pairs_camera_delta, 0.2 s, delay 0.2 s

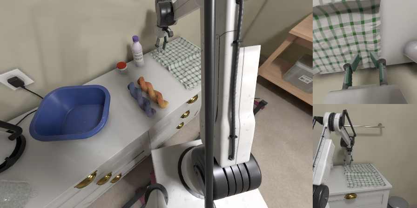R 34 -379 829, 0 52 85, -78 53 -32, 35. Camera 1386, 0 -52 -86

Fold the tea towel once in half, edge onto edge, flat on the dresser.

position x=-23 y=-8 z=+20 rotation rx=+11.8 ry=-7.9 rz=+4.7
